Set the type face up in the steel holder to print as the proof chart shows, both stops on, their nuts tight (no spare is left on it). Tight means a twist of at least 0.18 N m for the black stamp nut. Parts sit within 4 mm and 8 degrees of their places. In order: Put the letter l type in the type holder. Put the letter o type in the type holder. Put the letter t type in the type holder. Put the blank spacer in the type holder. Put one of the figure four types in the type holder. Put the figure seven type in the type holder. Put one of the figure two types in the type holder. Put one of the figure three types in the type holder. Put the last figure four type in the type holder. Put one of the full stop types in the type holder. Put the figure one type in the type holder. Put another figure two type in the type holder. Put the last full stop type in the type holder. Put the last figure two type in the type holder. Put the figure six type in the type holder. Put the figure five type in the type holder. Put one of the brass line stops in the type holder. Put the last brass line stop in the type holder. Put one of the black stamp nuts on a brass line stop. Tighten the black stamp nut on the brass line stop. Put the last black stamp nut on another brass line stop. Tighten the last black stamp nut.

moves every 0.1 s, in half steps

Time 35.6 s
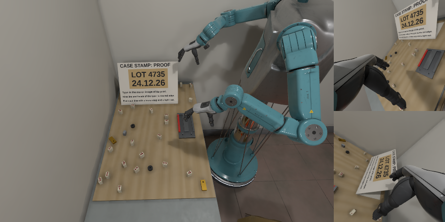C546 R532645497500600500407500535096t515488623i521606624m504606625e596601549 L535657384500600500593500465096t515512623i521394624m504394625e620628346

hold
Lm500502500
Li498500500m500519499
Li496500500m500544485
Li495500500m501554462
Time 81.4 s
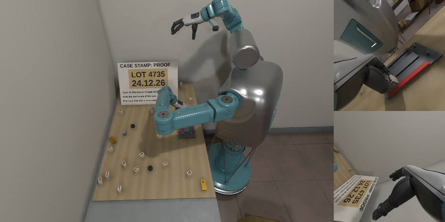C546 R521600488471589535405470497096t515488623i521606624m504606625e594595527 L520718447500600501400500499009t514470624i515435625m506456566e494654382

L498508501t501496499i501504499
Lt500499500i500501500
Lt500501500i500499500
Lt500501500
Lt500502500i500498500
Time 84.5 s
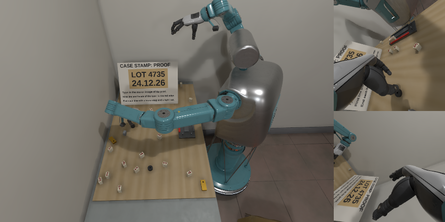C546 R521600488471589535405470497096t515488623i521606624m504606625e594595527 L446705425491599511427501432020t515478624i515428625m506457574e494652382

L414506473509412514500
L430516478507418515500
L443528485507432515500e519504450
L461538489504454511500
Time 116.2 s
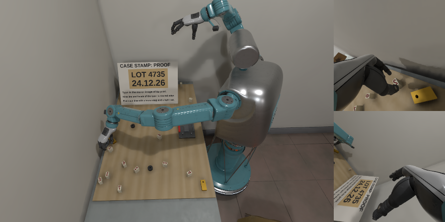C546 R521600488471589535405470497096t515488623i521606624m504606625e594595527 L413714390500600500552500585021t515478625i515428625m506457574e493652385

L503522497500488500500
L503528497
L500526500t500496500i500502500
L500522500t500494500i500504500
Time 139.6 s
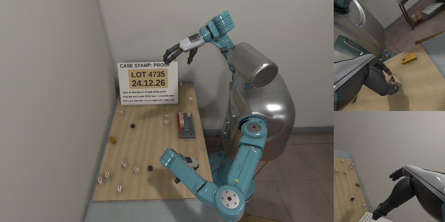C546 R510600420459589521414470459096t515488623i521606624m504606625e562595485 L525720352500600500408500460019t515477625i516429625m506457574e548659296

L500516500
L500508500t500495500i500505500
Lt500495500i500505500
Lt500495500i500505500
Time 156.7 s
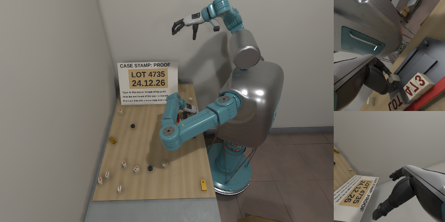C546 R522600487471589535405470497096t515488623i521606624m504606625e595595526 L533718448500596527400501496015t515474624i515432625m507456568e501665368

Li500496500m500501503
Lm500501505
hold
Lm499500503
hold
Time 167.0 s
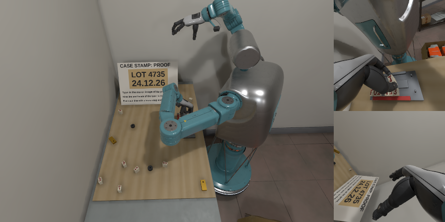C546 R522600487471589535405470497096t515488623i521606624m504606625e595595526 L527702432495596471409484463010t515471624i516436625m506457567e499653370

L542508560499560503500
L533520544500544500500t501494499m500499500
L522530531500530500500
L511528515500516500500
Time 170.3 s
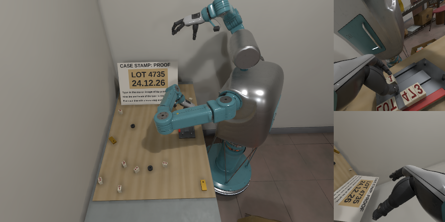C546 R522600487471589535405470497096t515488623i521606624m504606625e595595526 L534718444502597476400501495021t515478625i516429626m506456568e494664389

Lm500500505
Lm500501504
Lm500500502
hold
Lm500500501
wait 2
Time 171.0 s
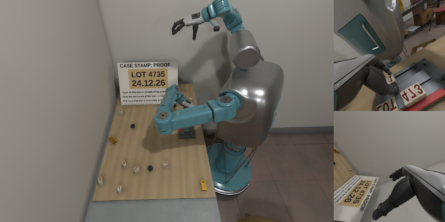C546 R522600487471589535405470497096t515488623i521606624m504606625e595595526 L534718444502597476400501495021t515478625i516428626m506457574e494664389

L500488500
L499474498
L496456495500494500500
L490444489500484500500
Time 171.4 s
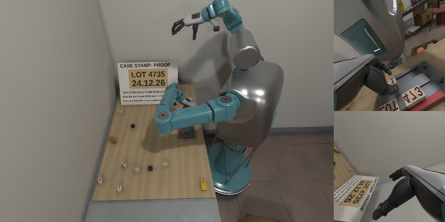C546 R522600487471589535405470497096t515488623i521606624m504606625e595595526 L533713443502597476400501494021t515478625i516428626m506457574e494662388

L472452473503462501500
L459470457504440501500
L449486445504424501500
L442496439505416503500
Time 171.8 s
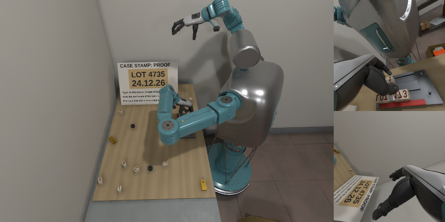C546 R521600487471589535405470496096t515488623i521606624m504606625e595595526 L526705436510598481410501456021t515478625i516428626m506457574e501658367

L439500436506410504500
L436500432504406505500
L435500429502404506500
L434500427502400508500e621476413
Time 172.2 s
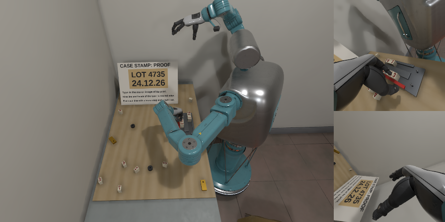C546 R522600487471589535405470496096t515488623i521606624m504606625e595595526 L513705422515599493458500409021t515478625i516428626m506457574e522652341

L432500425501398508500e620482430
L432500425501398508500e610484450
L431500423498400507500e599478462
L432500421498400507500e581474478
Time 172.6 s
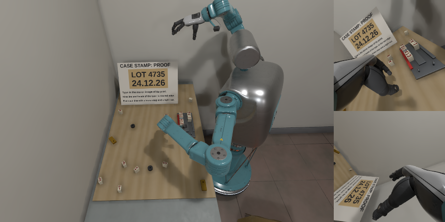C546 R522600487471589535405470496096t515488623i521606624m504606625e595595526 L498705406511599504531500405021t515478625i516428626m506457574e545648329

L432502421496402506500e563472486
L434500425496406506500e541472495
L434500427495410504500e519480500
L435500429495412504500e503494501
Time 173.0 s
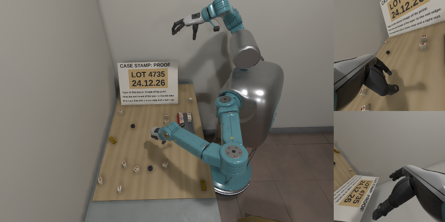C546 R522600487471589535405470497096t515488623i521606624m504606625e595595526 L484705390505600507584500446021t515478625i516428626m506457574e555643327

L431500423492408502500e484506503
L426500419492402501500e464512505
L422502416492400501500e443516512
L420502416492400501500e430520516
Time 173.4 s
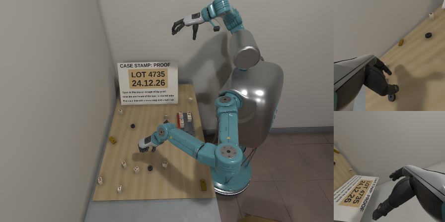C546 R522600487471589535405470497096t515488623i521606624m504606625e595595526 L469705373501600504599499512021t515478625i516428626m506457574e549645328

L427510423492406501500
L439520434493420498500
L458534455495444497500
L476540476496468499500
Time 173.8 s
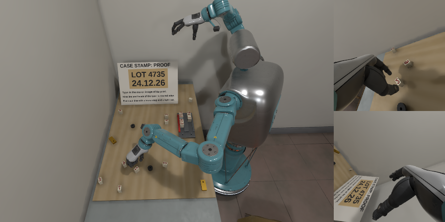C546 R521600487471589535405470497096t515488623i521606624m504606625e595595526 L456709359500600502577499564021t515478625i516428626m506457574e535648333

L489534491496486499500
L495522497
hold
L501502502500500500500
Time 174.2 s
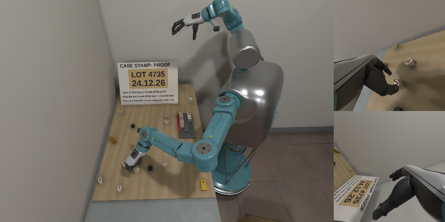C546 R522600487471589535405470497096t515488623i521606624m504606625e595595526 L455714358500600500573500569021t515478625i516428626m506457574e532649335

L501500502
hold
hold
L500510500501498502500
L503520501
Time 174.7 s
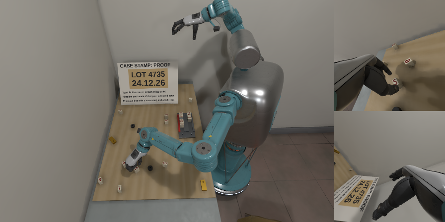C546 R522600487471589535405470497096t515488623i521606624m504606625e595595526 L455716358500600500572500570021t515478625i516428626m506457574e532649335

L503526501
L500526500t500496500i499504500
L500520500t500494500i499506500
L500514500i500506500
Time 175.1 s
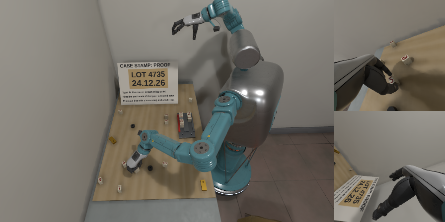C546 R522600487471589535405470497096t515488623i521606624m504606625e595595526 L455720358500600500572500570015t515474625i515432626m506457574e531650335

Lt500495500i500507500
Lt500495500i501507500
L500500500t500495500i501507500
Lt500497499i500505498
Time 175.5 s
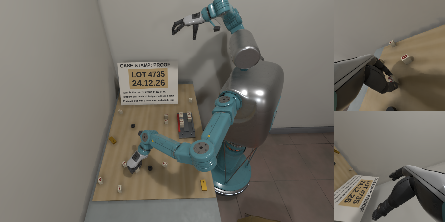C546 R522600487471589535405470497096t515488623i521606624m504606625e595595526 L455721358499600500572500570010t515472625i515436627m506457574e531650335

Lt501495498i501506497m500500497
Lt501494498
Li501505499m500500497
L500494500t500495499m500500497
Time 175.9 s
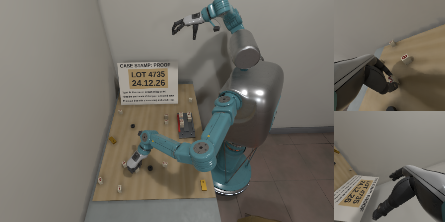C546 R522600487471589535405470497096t515488623i521606624m504606625e595595526 L455721358500600500572500570010t515472624i516437626m506456571e531650335

L500484500
L500464500t500494499m500500497
L503444501500504500500
L509432510500522500500
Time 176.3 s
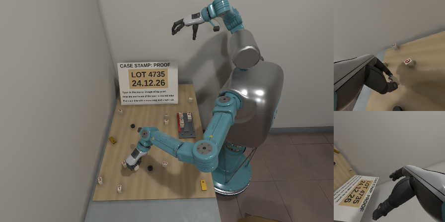C546 R521600487471589535405470497096t515488623i521606624m504606625e595595526 L455712359499600500574500567010t515472625i516437626m506456568e533649334

L523430524499550498500t501495499m500499498e550486478
L534442535501576497500e569490472
L543464541501592497500
L544482545501596497500
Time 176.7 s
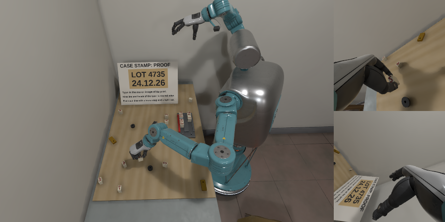C546 R522600487471589535405470497096t515488623i521606624m504606625e595595526 L463702366501600500598499518011t515472625i516437626m506455566e545646329

L542492545501594497500
L539496542501588497500e534494493
L538496538501584497500e523504495
L537496536501582497500e511512496
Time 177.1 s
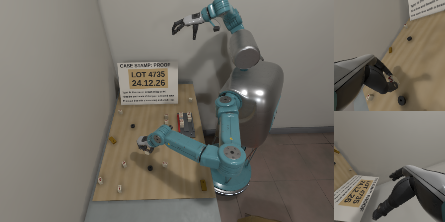C546 R522600487471589535405470497096t515488623i521606624m504606625e595595526 L471700374502600498590497457011t515472625i516437626m506455566e553645327

L538496538501584497500e497516499
L541498543499590498500e487522500
L548498550499596498500
L554498556499600496500
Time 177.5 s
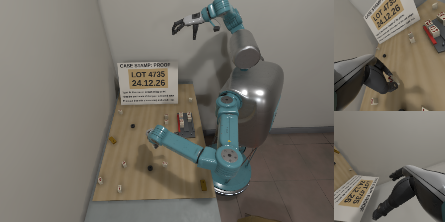C546 R522600487471589535405470497096t515488623i521606624m504606625e595595526 L481700384501600496545496411011t515472625i516437626m506455566e551648327

L560498563497602497500
L567500571497604497500
L576502579495604497500
L585504586496602499500
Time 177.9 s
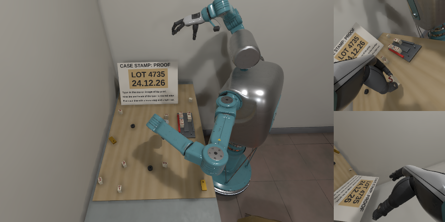C546 R522600487471589535405470497096t515488623i521606624m504606625e595595526 L495700399497600493472492404011t515472625i516437626m506455566e540650331

L593506594494598500500
L596506597494594502500
L596508597494588502500
L593508594495582504500
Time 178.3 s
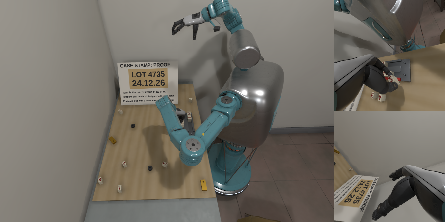C546 R522600487471589535405470497096t515488623i521606624m504606625e595595526 L515701419490599493419488443011t515472625i516437626m506455566e521652342

L590508589496578506500e395510605
L580510579497570505500
L568512566499558504500
L555520552501544502500
